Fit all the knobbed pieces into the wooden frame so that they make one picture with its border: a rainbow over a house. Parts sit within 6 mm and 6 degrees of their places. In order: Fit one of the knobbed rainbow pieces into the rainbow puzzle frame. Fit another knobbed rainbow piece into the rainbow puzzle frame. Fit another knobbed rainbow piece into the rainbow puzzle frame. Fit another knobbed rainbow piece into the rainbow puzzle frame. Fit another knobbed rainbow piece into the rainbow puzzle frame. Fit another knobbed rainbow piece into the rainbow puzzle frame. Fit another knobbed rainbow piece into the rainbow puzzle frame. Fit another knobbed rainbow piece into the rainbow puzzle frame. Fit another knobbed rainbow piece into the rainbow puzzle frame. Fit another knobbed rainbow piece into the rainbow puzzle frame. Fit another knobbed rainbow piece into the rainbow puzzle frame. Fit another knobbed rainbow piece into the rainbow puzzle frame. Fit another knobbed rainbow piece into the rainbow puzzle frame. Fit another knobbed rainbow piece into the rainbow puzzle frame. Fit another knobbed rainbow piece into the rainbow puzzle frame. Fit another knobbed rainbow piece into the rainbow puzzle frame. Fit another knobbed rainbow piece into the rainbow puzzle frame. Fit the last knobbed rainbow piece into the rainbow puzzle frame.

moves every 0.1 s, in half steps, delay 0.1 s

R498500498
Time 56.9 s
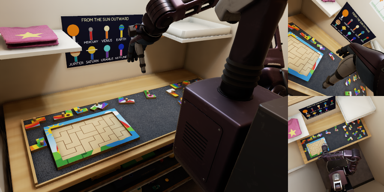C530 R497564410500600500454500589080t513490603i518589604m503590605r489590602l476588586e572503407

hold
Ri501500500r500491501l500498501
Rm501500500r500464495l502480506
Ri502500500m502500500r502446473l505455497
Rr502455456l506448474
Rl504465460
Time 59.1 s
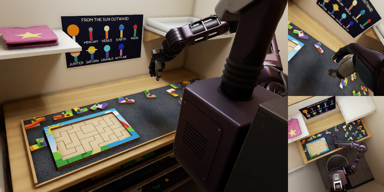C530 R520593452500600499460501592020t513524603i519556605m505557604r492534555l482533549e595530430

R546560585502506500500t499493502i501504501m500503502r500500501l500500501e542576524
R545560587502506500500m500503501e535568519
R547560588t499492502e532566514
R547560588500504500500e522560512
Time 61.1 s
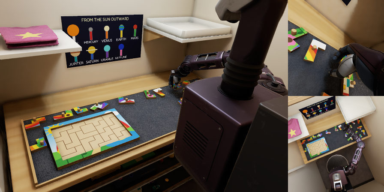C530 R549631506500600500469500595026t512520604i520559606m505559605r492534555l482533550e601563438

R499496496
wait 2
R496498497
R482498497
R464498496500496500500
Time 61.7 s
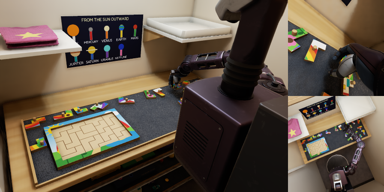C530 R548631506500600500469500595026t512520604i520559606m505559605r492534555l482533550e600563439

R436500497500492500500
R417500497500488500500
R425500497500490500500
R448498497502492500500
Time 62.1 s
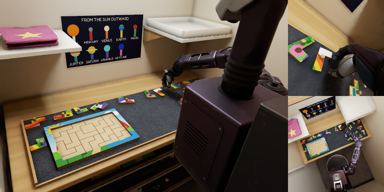C530 R535631506500600500464500593026t512520604i520559606m505559605r492534555l482533550e589565440

R476498496
R491498496
hold
hold
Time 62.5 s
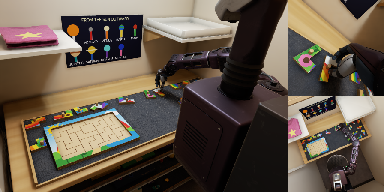C530 R530631506500600500462500592026t512520604i520559606m505559605r492534555l482533550e587565441

R500500498
R500504498
R498510498
R498510498
R498510498
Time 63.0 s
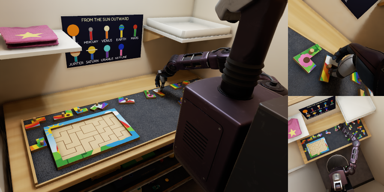C530 R530633506500600500462500592026t512520604i520559606m505559605r492534555l482533550e587567441

R499510496
R499512496e494500501
R498512498
R498510498
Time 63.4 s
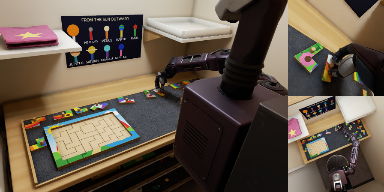C530 R530635505500600500461500592026t512520604i520559606m505559605r492534555l482533550e586567441

R499510496
R500510498
R500510498
R498510498
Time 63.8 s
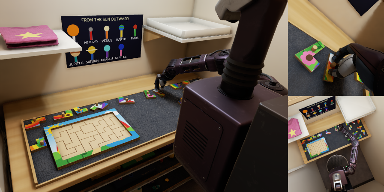C530 R530637505500600500462500592026t512520604i520559605m505559605r492534555l482533550e585568441

R498498498
hold
Rt501499500
R500498498
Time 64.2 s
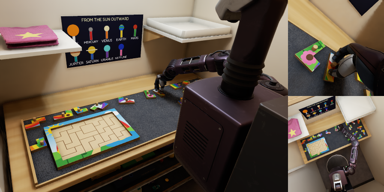C530 R530638506500600500461500592027t512520604i520559605m505559605r492534555l482533550e585569441

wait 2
Rt500505500i500494500m500496500
hold
Ri500494500m500496500
Rt500504500i500494500m500496500
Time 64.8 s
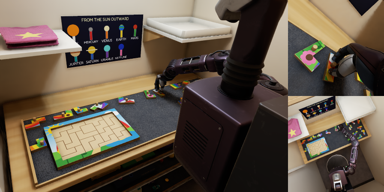C530 R530637506500600500462500592019t513523604i520554606m505556605r492534555l482533550e585568441

Rt500503500i500494500m500496500
Rt500503500i500494499m500496500
Rt500504500i500493499m500496500
Rt500504500i500494500m500496500
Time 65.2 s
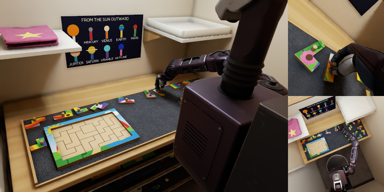C530 R530637506500600500462500592010t513526604i520548605m505551605r492534555l482533550e585568441

Rt500504500i499499500m500496500
Rt500499500i499501500m500495500
Rm500495500
Rt500503499i500497499m500500499
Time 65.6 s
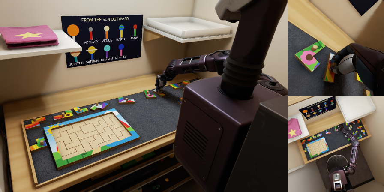C530 R530637506500600500462500592007t512527605i520547606m505547605r492534555l482533550e585568441

Rt500507499i499495499r500500499l500500499
Rr500500498l500500498
Rm500499500
Rt501505499r500500498l500500498
Rr500501498
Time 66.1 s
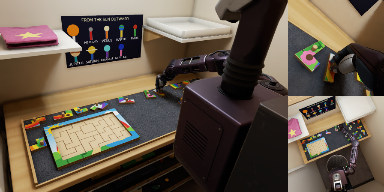C530 R530637505500600500462500592005t512529605i520546606m505547605r492534553l482533547e585568441

hold
R498488498
R498470498
R495452493
R491446484
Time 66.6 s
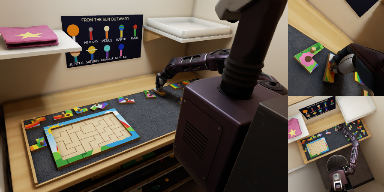C530 R530633505500600500462500592005t512529605i520546606m505547605r492535552l482533547e586566441

R473456467498502500500
R453476445
R434492425500502500500e478476500
R426498416500504500500
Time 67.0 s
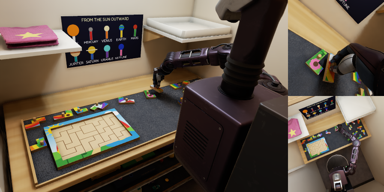C530 R522627496500600500463500593005t512529605i520546606m505547605r492535552l482533547e585561441

R423500409
R421500409500504500500
R421498409500504500500e444490496
R423498409e438488493
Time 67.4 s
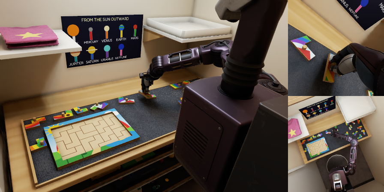C530 R506627478500600500466500594005t512529605i520546606m505547605r492535552l482533547e576559440

R423498409500502500500
R423500409500504500500
R423500411
R423500411498504500500e419502477
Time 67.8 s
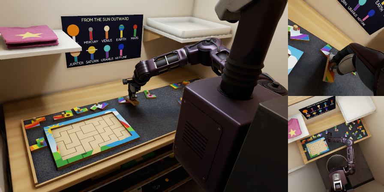C530 R490627460500600500468500595005t512529605i520546606m505547605r492535552l482533547e562558438

R421498409e416498471
R421498409500504500500e413502464
R430500416e421510464
R440504426500502500500e431508463
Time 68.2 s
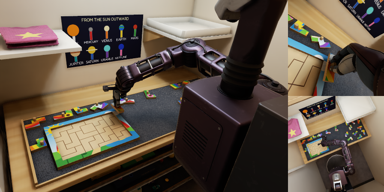C530 R474627443500600500470500595005t512529605i520546606m505547605r492535552l482533547e545559431

R459514448500502500500e450512471
R477524471e474528485
R492522488e492528497
R498512498e498514500
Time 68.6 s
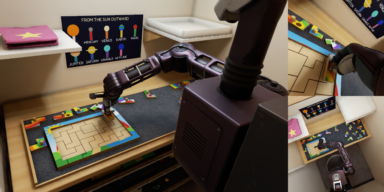C530 R468631436500600500471500596005t512529605i520546606m505547605r492535552l482533547e538563428

Re500502500
hold
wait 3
R502500498
hold
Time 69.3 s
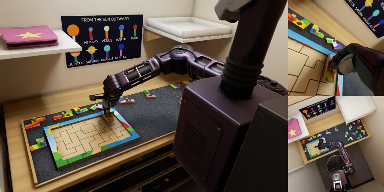C530 R468631436500600500471500596005t512529605i520546606m505547605r492535552l482533547e538563428

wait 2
R500500498500500502500
R501502496501502506500
R503504496501502506500e506496503
R503508496501502504500e500498500
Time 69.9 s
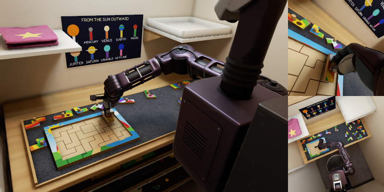C530 R469632436497600500472499596005t512529605i520546606m505547605r492535552l482533547e539564428

R500510498
R500512498
R500508502
R500508502
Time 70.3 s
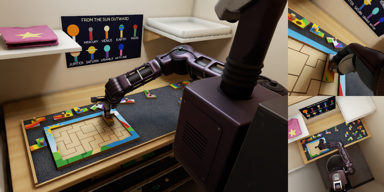C530 R469634436496600500472499596005t512529605i520546606m505547605r492535552l482533547e538565428

R500508502
R500508500
R500504498
hold
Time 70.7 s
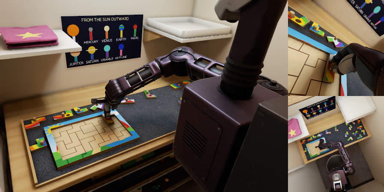C530 R469636436496600500472499596005t512529605i520546606m505547605r492535552l482533547e538566428

hold
Rt501503499i500498499m500499500
Rt500501500i500499500m500499500
Rt500498500i500502500m500502500
Rt500496500i500504500m500504500
R500500498t500495500i500508500m500507500r500500501
Rt500497499i499507499m500505500r500500502l500500501
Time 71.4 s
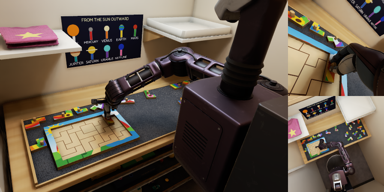C530 R469636436496600500472499596010t512526605i520549606m505550605r492535552l482533547e538566428

Rt500500499i500504500r500499502
Rr500500502
R500492498i500499500l501500501
R500478498r500500501l501500501
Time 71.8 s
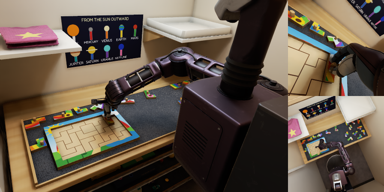C530 R469636436496600500472499596016t512525604i520554606m505554605r492534554l482533548e538566428

R508468499500498500500t500498500i500502499m500502500l501500501
R526470505500494500500l500500501
R550482513500490500500i500502500r500500501l500500501e550470527
R581492525502484500500
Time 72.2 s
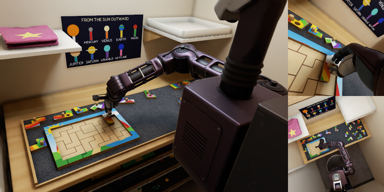C530 R472631437496600500470499595019t512523604i520555605m505555605r492534555l482533549e544561431

R606498533502480498500
R618498535500478498500
R620498536500478498500e630482532
R620498536500476498500e635484520
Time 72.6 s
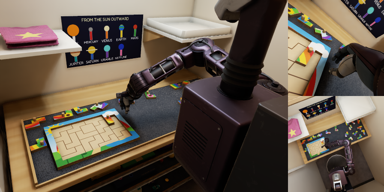C530 R493630444497600501457498590020t512523604i520556605m505556605r492534556l482533550e568557439

R618500533500476498500e635486508
R618500535500478498500e639494496
R618500535500478498500e647510484
R618498535500478498500e648522470
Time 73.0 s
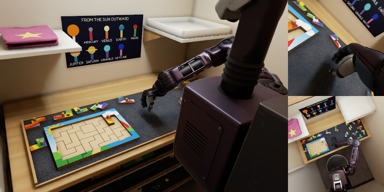C530 R518630451497600500442498582020t512523604i520556605m505556605r492534556l482533550e597556439

R618500535500478498500e644526457
R618498535500476498500e634524445
R618500535500476498500e621524436
R616500535500478498500e601522435
